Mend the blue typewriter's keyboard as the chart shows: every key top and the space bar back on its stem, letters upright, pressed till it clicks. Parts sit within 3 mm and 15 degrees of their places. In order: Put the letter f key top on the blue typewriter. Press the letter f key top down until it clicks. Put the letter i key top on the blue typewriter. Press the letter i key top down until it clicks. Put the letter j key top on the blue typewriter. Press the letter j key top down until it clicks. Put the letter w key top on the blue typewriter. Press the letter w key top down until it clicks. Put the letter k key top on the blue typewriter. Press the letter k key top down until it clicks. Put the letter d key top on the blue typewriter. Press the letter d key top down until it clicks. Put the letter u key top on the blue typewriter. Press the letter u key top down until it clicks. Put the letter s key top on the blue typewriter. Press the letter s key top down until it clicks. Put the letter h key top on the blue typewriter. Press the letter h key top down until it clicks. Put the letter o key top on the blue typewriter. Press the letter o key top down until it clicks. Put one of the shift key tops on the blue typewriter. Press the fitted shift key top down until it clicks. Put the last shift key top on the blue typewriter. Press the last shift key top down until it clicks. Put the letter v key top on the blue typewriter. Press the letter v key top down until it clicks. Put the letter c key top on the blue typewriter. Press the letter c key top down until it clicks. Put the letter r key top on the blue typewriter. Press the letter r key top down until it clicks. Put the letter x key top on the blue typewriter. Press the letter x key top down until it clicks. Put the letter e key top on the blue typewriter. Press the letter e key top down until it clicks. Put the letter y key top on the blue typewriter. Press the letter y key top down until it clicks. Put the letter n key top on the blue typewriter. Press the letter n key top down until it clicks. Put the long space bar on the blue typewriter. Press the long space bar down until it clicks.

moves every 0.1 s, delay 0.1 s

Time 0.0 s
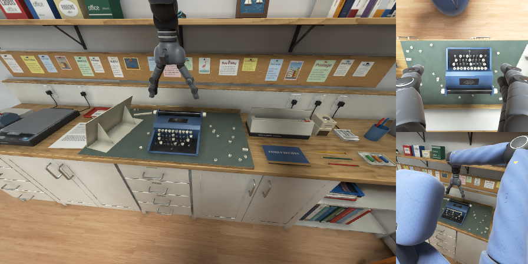C538 R476558391500600500401500515152t500408677i515590678m485590678e566457326 E509538

R499499499
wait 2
R498500499e499499504
Re500497506
Re501496507
Re502497507
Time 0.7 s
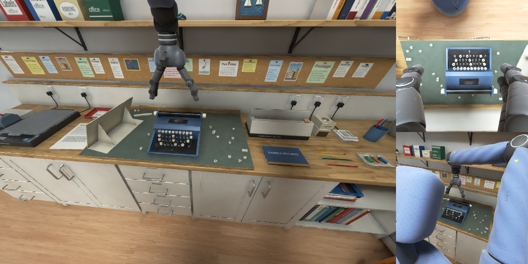C538 R475561391500600500401500515152t500408677i515590678m485590678e566458327 E509538

Re502495508
Re502494509
Re502493510
Re502493510
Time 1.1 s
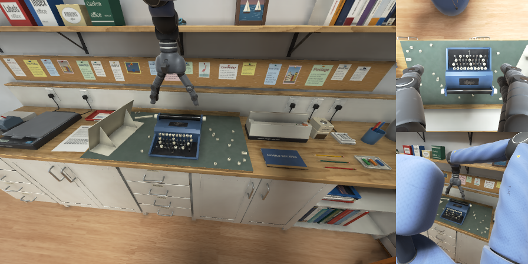C538 R475566391500600500401500515152t500408677i515590678m485590678e567461329 E509538

Re502492510
Re502491511
R499500499e502491511
Re502491511
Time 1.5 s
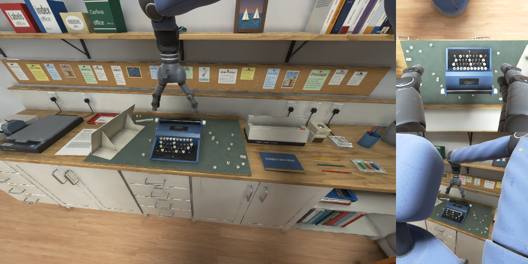C538 R475576391500600500401500515152t500408677i515590678m485590678e568466333 E509538

Re501492511
Re501492511
Re501492510
Re501492510
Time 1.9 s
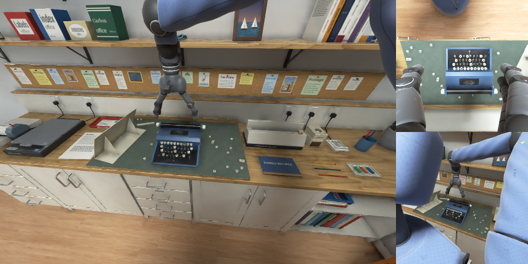C538 R475584391500600500401500515152t500408677i515590678m485590678e569470336 E509538

Re500492510
Re500492510
Re500492510
Re500492510
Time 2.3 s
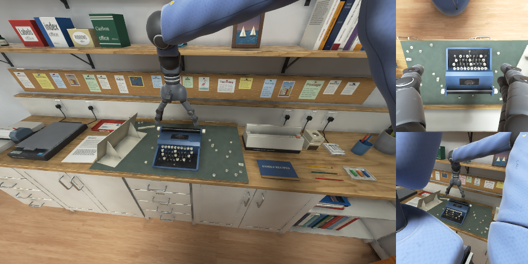C538 R475594391500600500401500515152t500408677i515590678m485590678e569475341 E509538

Re499492509
Re499492509
R499498499e499494508
Re499495507
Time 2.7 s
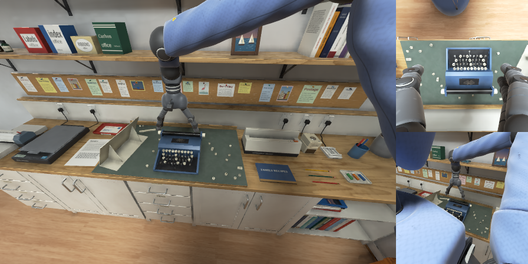C538 R475602391500600500401500515152t500408677i515590678m485590678e569479344 E509538

Re499497506
hold
Re499499504
hold
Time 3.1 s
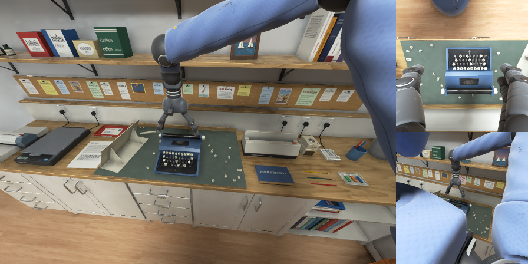C538 R475605391500600500401500515152t500408677i515590678m485590678e569481345 E509538

hold
hold
hold
hold
hold
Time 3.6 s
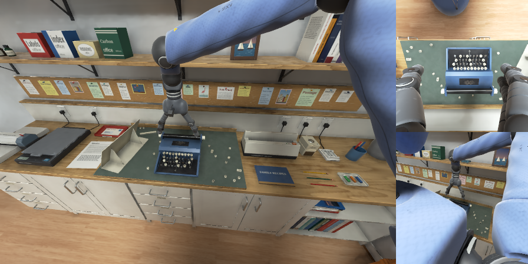C538 R475606391500600500401500515152t500408677i515590678m485590678e569482345 E509538

B500501500
B502506500
B505513501
B508522502
B510530502
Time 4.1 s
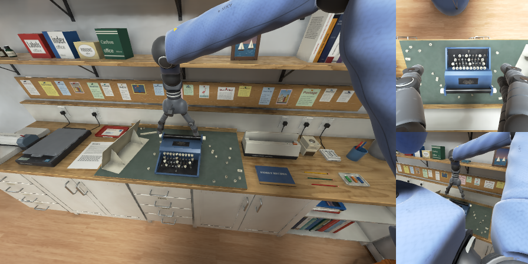C538 R475606391500600501401500515152t500408677i515590678m485590678e565482347 E509538

B513538502
B516545503
B518550504
B519555504
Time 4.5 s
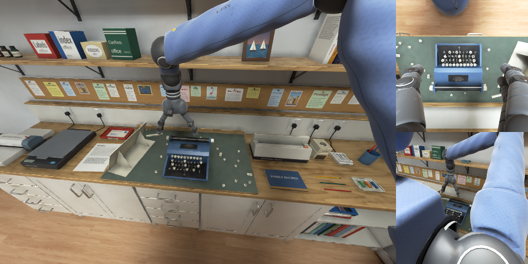C538 R475606391500600500401500515152t500408677i515590678m485590678e565482347 E509538

B521560504
B523565505
B524567505
B524569505
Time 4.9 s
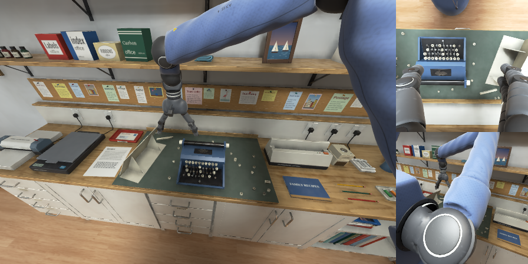C538 R475606391500600500401500515152t500408677i515590678m485590678e568482346 E509538

B524569505
B524570505
B523568505
B523565505
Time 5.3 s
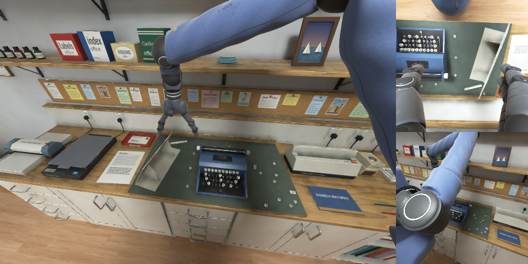C538 R475606391500600500401500515152t500408677i515590678m485590678e565482347 E509538

B522562504
B520558504
B518552504
B516545504
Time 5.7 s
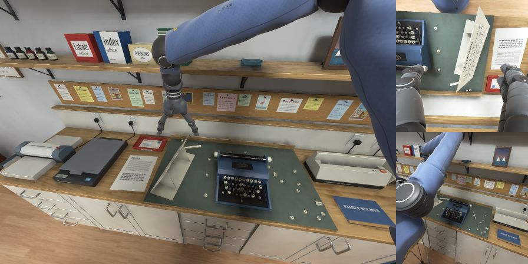C538 R476606391500600500401500515152t500408677i515590678m485590678e567482346 E509538

B514539503
B511532502
B508524501
B505516501
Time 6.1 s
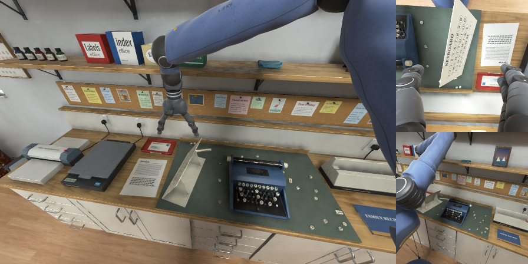C538 R476606391501600500401500515152t500408677i515590678m485590678e569482345 E509538

hold
hold
hold
hold
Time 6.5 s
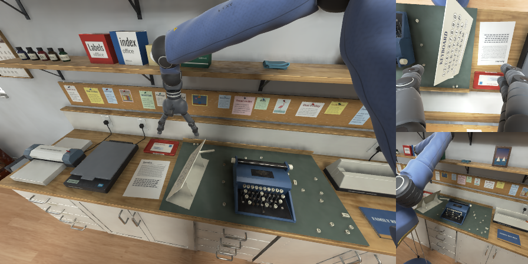C538 R475606391500600500401500515152t500408677i515590678m485590678e569482345 E509538

hold
hold
hold
hold
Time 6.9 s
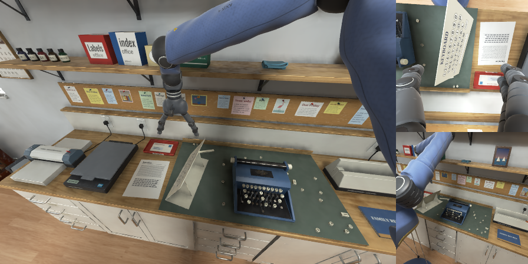C538 R475606391500600500401500515152t500408677i515590678m485590678e569482345 E509538

hold
E494501
E473507
E442515
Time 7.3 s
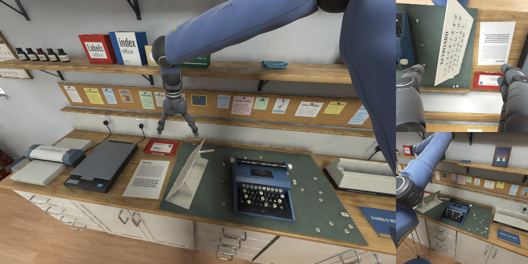C538 R474606391500600500401500514152t500408677i515590678m485590678e567482346 E509538

E414522
E401525
E410522
E438515
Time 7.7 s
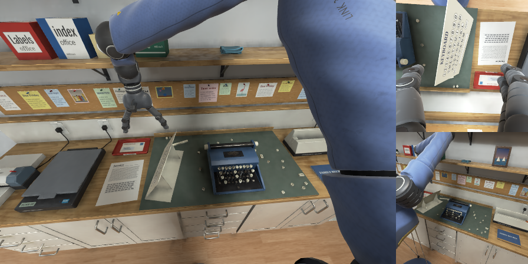C543 R423605373500600500402500481152t500408677i515590678m485590678e526480362 E489543

hold
hold
hold
hold
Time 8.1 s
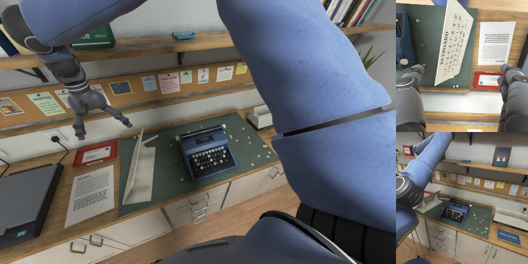C545 R402604360500600500406500465152t500408677i515590678m485590678e506480365 E480545

hold
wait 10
R513504501t500503500i500497500m500497500
R529510504t500512500i500489500m500489500
R546516507i500488500m500488500e538507519
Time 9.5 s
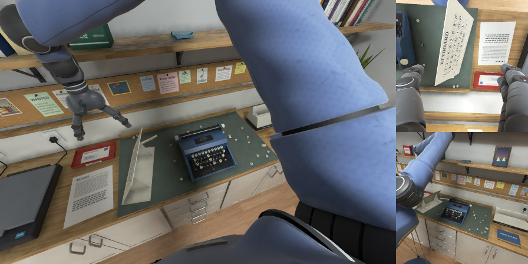C545 R405606360500600500406500465152t500410677i515588678m485588678e511480368 E480545

R556519508t500510499i500489499m500489499e546506519
R561521509t500508499i500490499m500490499e551508519
R561521509t500507500i500489500m500489500e551509518
R560521509t500506500i500488500m500488500e551510516
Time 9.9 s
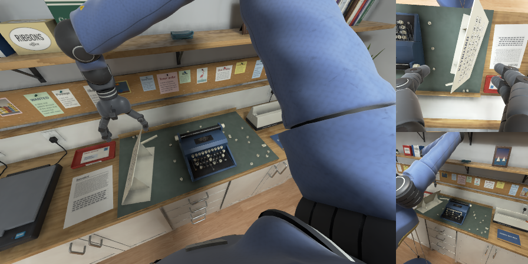C545 R428614364499600500406499465127t500424676i515573678m485573678e531483375 E480545

R560521509t500506500i500487500m500487500e551511513
R560521509t500507500i500488500m500488500e552512511
R561521509t500508500i500488500m500488500e553513509
R560521509t500508500i500488500m500488500e553513507
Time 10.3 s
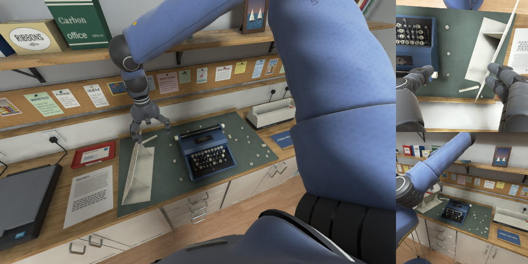C545 R453623369499600500406499465105t500432677i515559678m485559678e553487380 E480545

R560521509t500509500i500488498m500488498e553515505
R560520509t500509500i500488493m500488493e555515502
R559521509t500510500i500488487m500488487e555516500
R559521509t500510500i500487484m500487484e555518498
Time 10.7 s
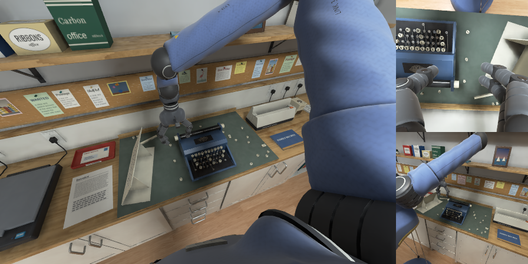C545 R476631372499600500406499465083t500441677i515546676m485546676e570491381 E480545

R558519509t500510498i500489488m500489488
R551517507t500512491i500490494m500490494e556531498
R542514505t500512486i500491498m500491498e554541499
R530510504t500512484i500489500m500489500e542540500
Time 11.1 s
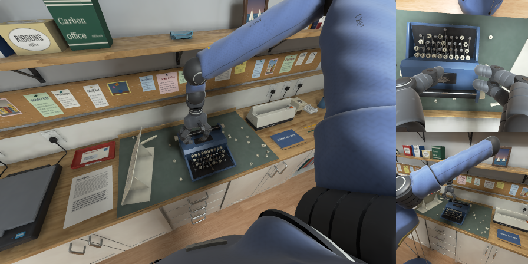C545 R502641377499600500406499465051t500456672i515530660m485530660e599505380 E480545

R519507503t500511489i500495500m500495500e527526499
R508502501t500508495i500495500m500495500
Rt500507499
R499498498t500505500
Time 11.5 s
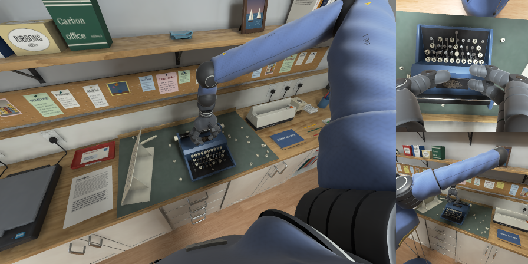C545 R509644378500600500406500465031t500469658i515522660m485522660e606511379 E480545

Rt500506500
Rt500507500
hold
R499498498t500501499i500498499m500498499
